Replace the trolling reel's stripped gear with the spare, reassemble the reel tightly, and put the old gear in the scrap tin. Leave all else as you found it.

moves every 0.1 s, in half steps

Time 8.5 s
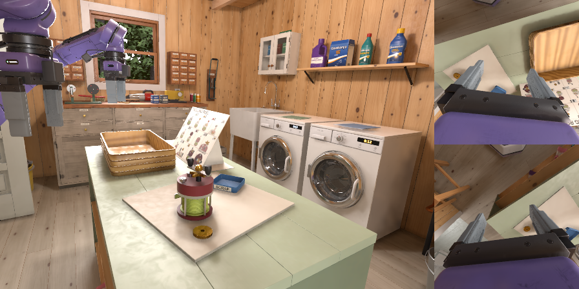C513 R415525362500600500492500600094e360483300 L412518467500600500492500600094e335489489

hold
R500496500 L500496500
R500484500e500484500 L500484500e500484500
R500466500e500466500 L500468500e500468500
R500448500e500450500 L500448500e500450500
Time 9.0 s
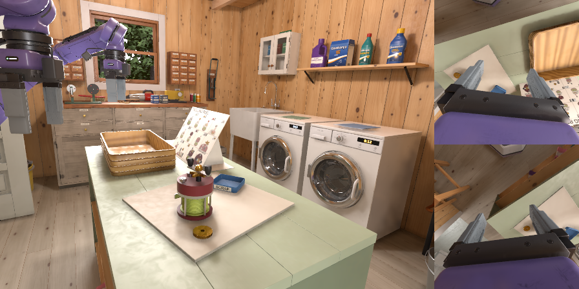C513 R415523362500600500493500600094e360481300 L412516467500600500492500600094e335487489

R498434501e499442503 L497434499e500440496
R498432501e497440503 L500432500e499438494
R500438500e499442503 L500436500e500440496
R500442500e498442501 L500442500e499442498
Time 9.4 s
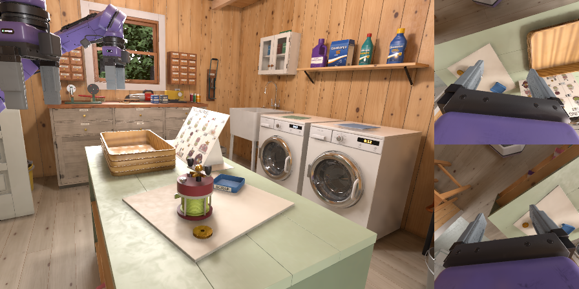C513 R415512362500600500493500600094e360472301 L412506467500600500492500600094e335478488

R500444500e500444500 L500442500e500444500
R500444500e500444500 L500444500e500444500
R499444498e500444500 L500444500e500446500
R499446498e499446498 L500448500e501446502
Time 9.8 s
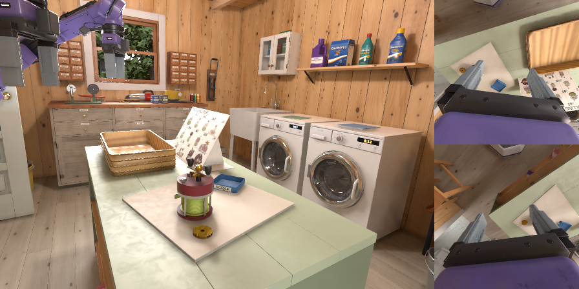C513 R415503362500600500492500600094e360463301 L412497467500600500492500600094e335469488

R500454500e502448495 L500456500e501450506
R500470500e504460494 L500470500e499462507
hold
hold
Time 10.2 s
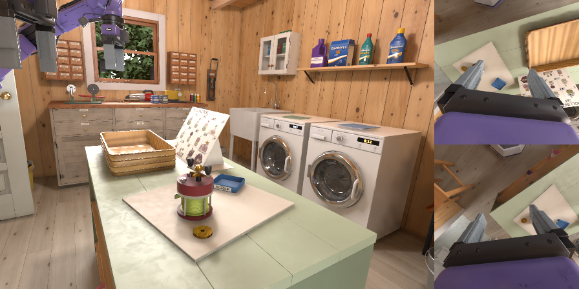C513 R415498362500600500492500600094e361456300 L412491467500600500492500600094e335462489

R500498500
hold
hold
B501500499
B509500496
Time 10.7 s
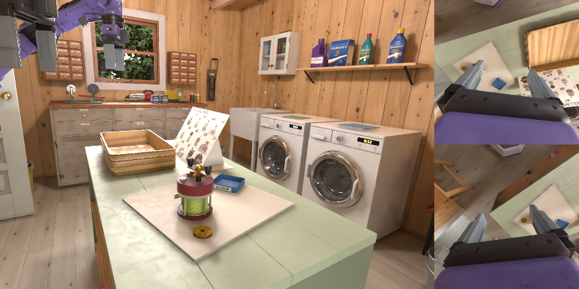C513 R415497362500600500493500600094e361456300 L412491467500600500492500600094e335462489

B522500489
B536499482
B548499476
L511504495 B558499473
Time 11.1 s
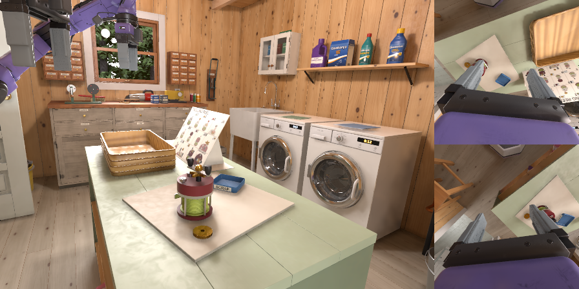C513 R427497358500600500497500600094e370455298 L429491462500600500497500600094e354462488

R505502498 B563498470
L501500497 B563498468
B559498471
B552499476
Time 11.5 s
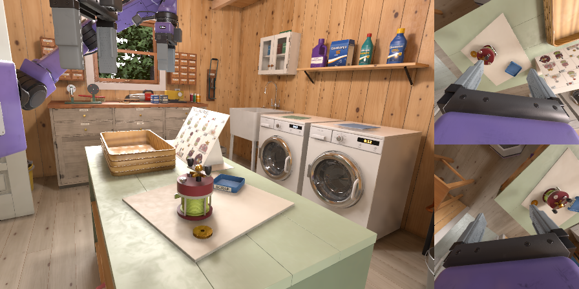C513 R451498347500600500506500600094e388455292 L462491450500600500506500600094e388461483

R496498500 B541499481
L493496503 B528500487
B513500494
hold
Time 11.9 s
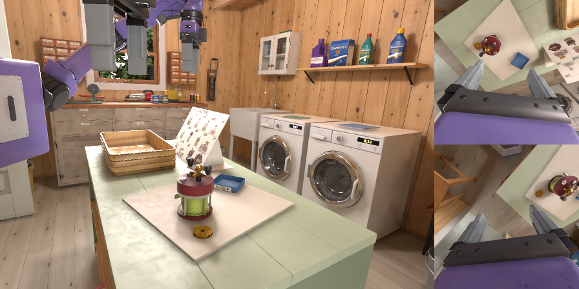C513 R463498341499600500510500600094e397456289 L478492444499600500510500600094e405461479

hold
R495496502
hold
hold
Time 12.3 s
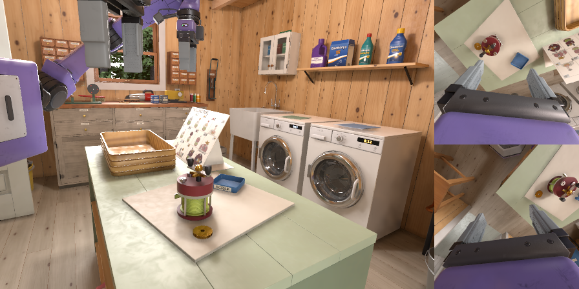C513 R461497341500600500510500600094e397455289 L476491444500600500510500600094e405461480

hold
L495500493496502500500
L493504479488506503500
L491510460478512505500
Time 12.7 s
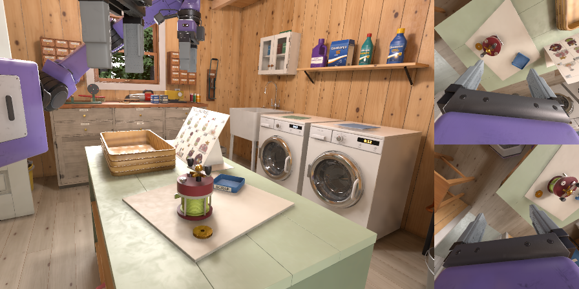C513 R461497341500600500510500600094e397455289 L476491444500600499510501599094e405462480

L490514441466520508500
L483512422454526509500e506516513
L475506404441530510500e506520515
L468494387430532509500e508524518
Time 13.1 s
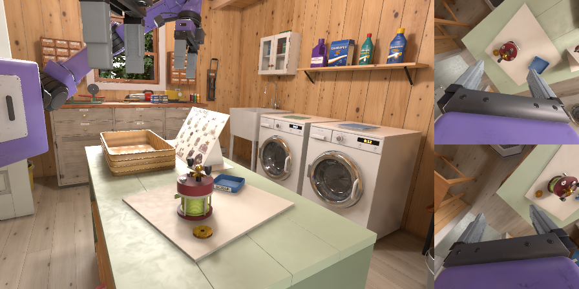C513 R462497341500600500510500600094e397455289 L474493432493597477523524594094e406464482

L465480376418534508500e510532524
L464458369407534506500e509536526
L465434371397532504500e508542529
L471404379386524500500e507546532
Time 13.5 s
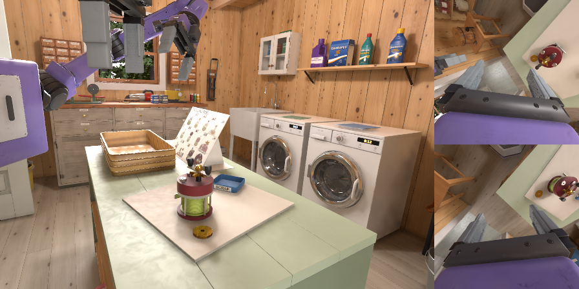C513 R462497341500600500510500600094e397455289 L469489412482576437537564567094e407469485

L482376399379514498500e505552535
L497352425372502497500e503556538
L520338456372488497500e499556538
L548338490376470500500e497560538
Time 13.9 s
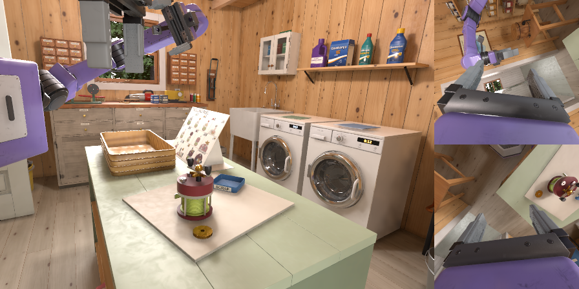C513 R461497341500600500510500600094e397455289 L467467397479521405541591511094e408477490

L579358516386454509500e496558535
L608400527402442521500e497552528
L633464520425434539500e503542516
L650544499453432558500e511534506
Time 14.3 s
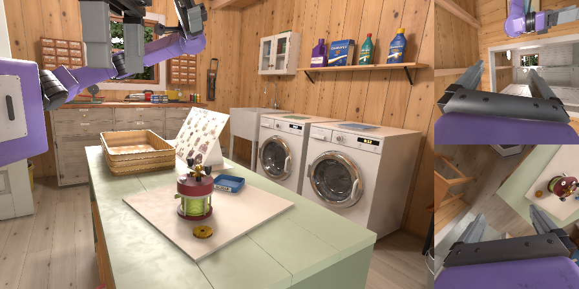C513 R461497341500600500510500600094e397455289 L481449400506465407538588470094e408485495

L654626474482434573500e520526496
L641702453507440586500e526520489
L608764444530448594500e527518486
L563806444549460596500e528516483
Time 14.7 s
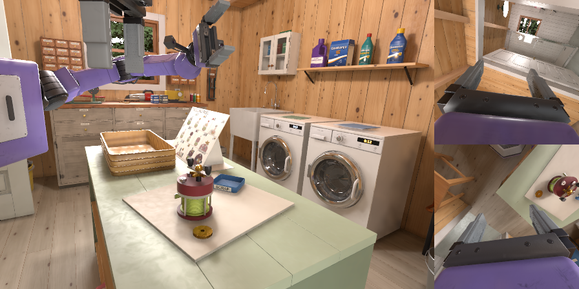C513 R462497341500600500510500600094e397455289 L505473394551473418508596473094e412489493

L517814453566472591500e529514481
L486792473579486577500e527504477
L476744500590496556500e526494474
L479688527596504539500e524484470
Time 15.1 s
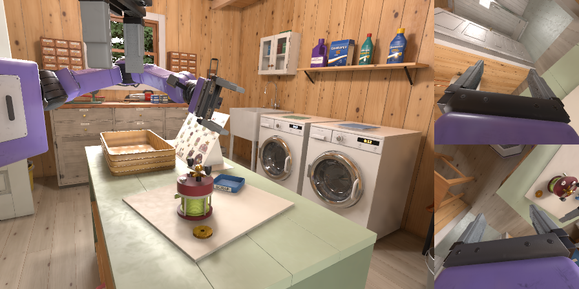C513 R462497341500600500510500600094e397455289 L507520389561529426466594509094e417490490

L483640547596514525500e521478469
L485604561594518520500e520476467
L483580571589524520500e519476468
L478562573581526521500e519476468
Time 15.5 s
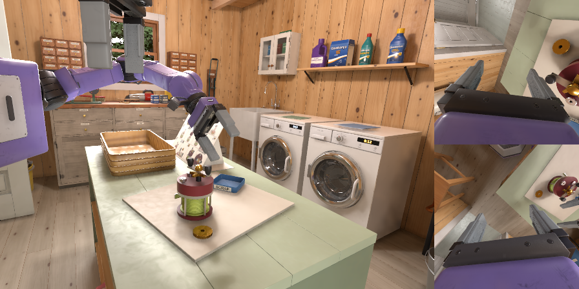C513 R462497341500600500510500600094e397456289 L504539396551566445458575551094e420487485

L470546572574528524500e517476469
L464532568566528526500e515476469
L462520563559526529500e513478470
L459510555550526528500e511480471
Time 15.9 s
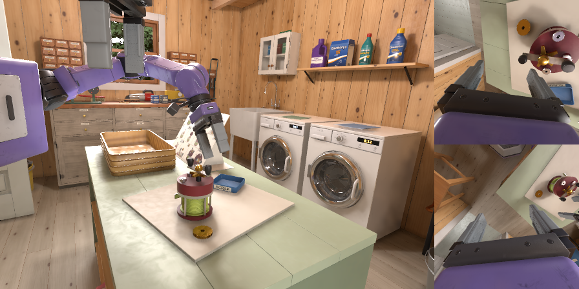C513 R462497341500600500510500600094e397455289 L499547408531591473462538584094e422484481

L458502549543524529500e510482474
L459496542536522528500e509484476
L461492537529520527500e508486479
L465490529524516524500e506488480
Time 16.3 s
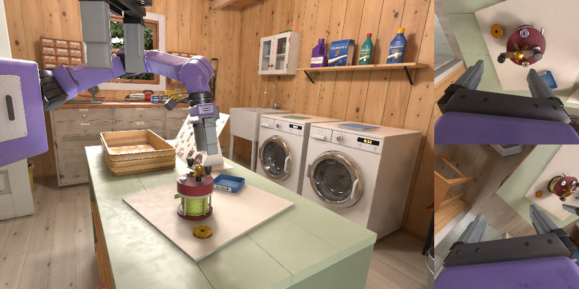C513 R462497341500600500510500600094e397455289 L493547415516598488468516594094e423481478

L471490524519514522500e505490482
L477490517514512518500e504492485
L481490513510508513500e504494489
L486492508508506509500
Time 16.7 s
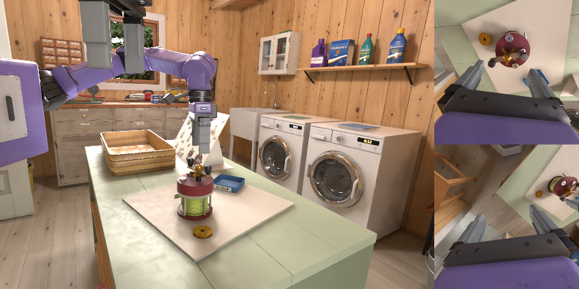C513 R462497341500600500510500600094e397456289 L488546419502600498476502597094e424480475

hold
L496498502
hold
hold
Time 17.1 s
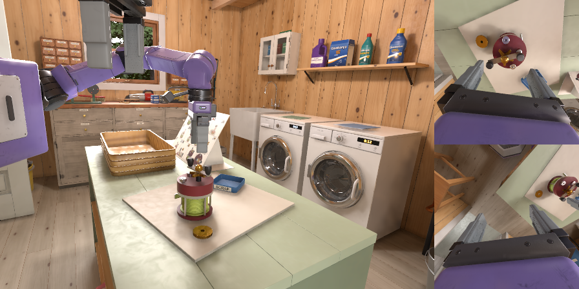C513 R462497341500600500510500600094e397455289 L487545419500600500477500597094e424479474

R499518513502496495500 L501516502500504500460
R498538531506492489500 L501530502498508501460
R495566554511486480500 L500542500498512501460
R494586575514480472500 L500542500497514499476
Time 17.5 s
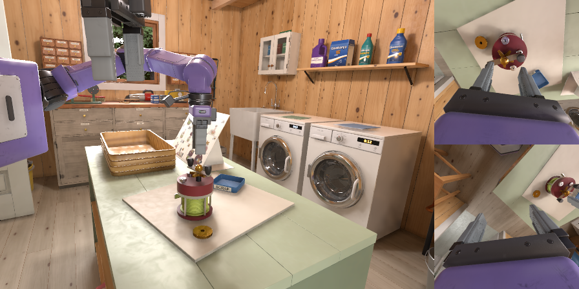C513 R461502345505600502506497600094e398457287 L487549419500600500480500598043e425481475

R493600588516476467500 L500532500
R490606596516474462500 L498518501
R490610601516474462500 L498506501500502500500
R490610603515474460500
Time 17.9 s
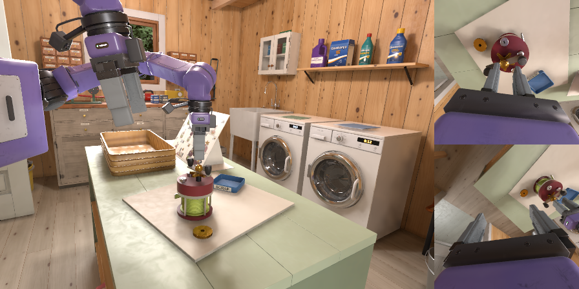C513 R460519359523597512492490599094e401463283 L486553419500600499485501599030e425483476

R490612603515474459500
R489610603515474459500
R488610601514476457500
R486610602512476458500
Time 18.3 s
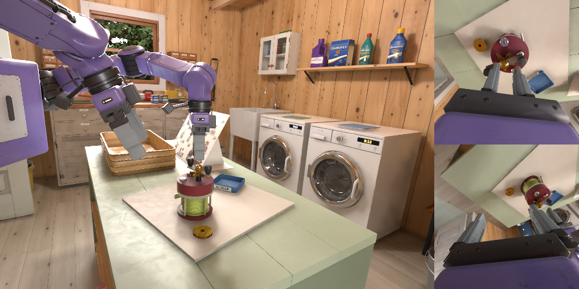C513 R459536375541588522476487596094e408467287 L486553419500600499485501599030e425483475

R486612602509476457500
R486610602508476457500
R486610602507476456500
R488608601507478456500e562562617
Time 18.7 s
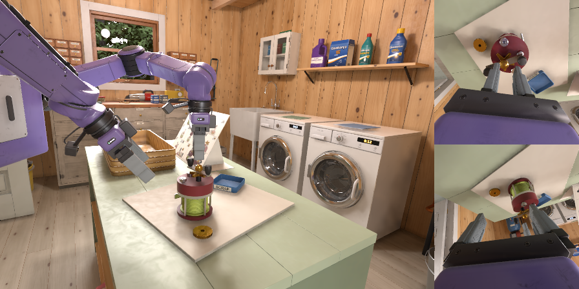C513 R457554391557576532462490592094e416471302 L486553419500600499485501599030e425483475

R492606597507480456500e557576619
R502598593506484460500e547584617
R513586579503488468500e533580601
R524572566503492477500e522572580
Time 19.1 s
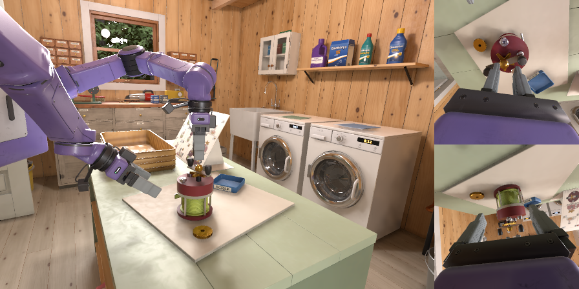C513 R457571406569561539452497588094e424483320 L486553419500600499485501599030e425482475

R536558552503494486500 L500500500
R542550541
R533532525500498496500
R519518513
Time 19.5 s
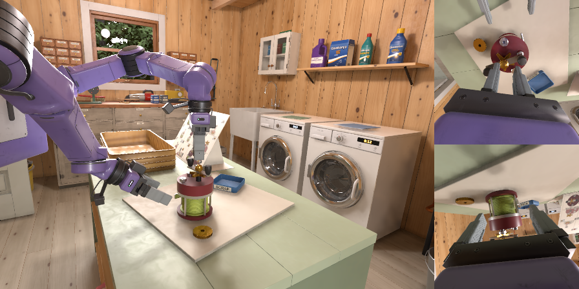C513 R462579413571557542450499586094e426492328 L487553419500600499485501599030e425483475

hold
hold
R502500499
hold
hold
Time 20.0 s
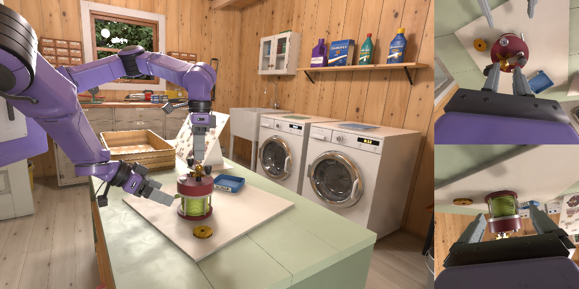C513 R463580414571556542450500586094e426493329 L487553419500600499485501599030e425483475

R511506500500498500500
R522512501500496500500
R533522505
R539528514
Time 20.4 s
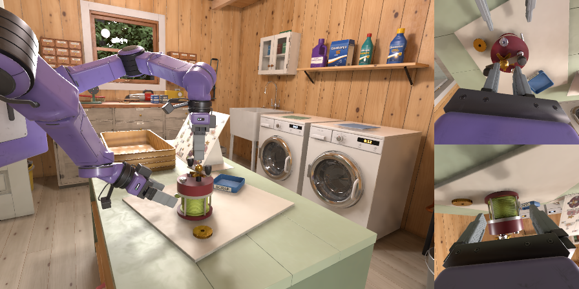C513 R466582414571556543448500586094e427494328 L486553420500600499485501599030e425483475

R541530519
R540530522
R535526520
R526522515
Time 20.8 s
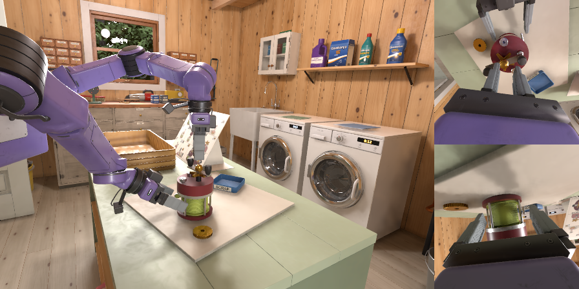C513 R472586417571556543448500586094e427500331 L487553420500600499485501599030e425483475

R517512510
hold
hold
R500500500
